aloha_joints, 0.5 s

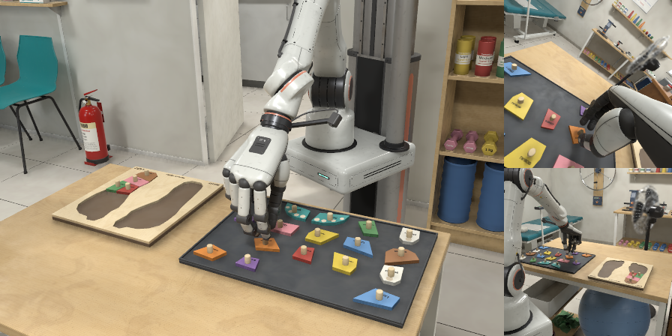R joints -35 16 106 -31 27 28, 591 358 59, 1 0 -100, 94 34 1, 16, tips 21 48 177, 34 85 179, 9 85 178, -14 57 93, -30 56 84. Torso joints 348. Camera 1140 1083 588, -53 -74 -40, -80 60 -4
[-0.617, 0.282, 1.855, -0.544, 0.464, 0.491, 0.12, 0.021, 0.048, 0.177, 0.034, 0.085, 0.179, 0.009, 0.085, 0.178, -0.014, 0.057, 0.093, -0.030, 0.056, 0.084, 0.348]

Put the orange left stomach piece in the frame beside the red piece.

[-0.616, 0.306, 1.869, -0.573, 0.423, 0.544, 0.05, 0.021, 0.053, 0.177, 0.034, 0.078, 0.179, 0.009, 0.079, 0.178, -0.014, 0.057, 0.093, -0.030, 0.056, 0.084, 0.348]
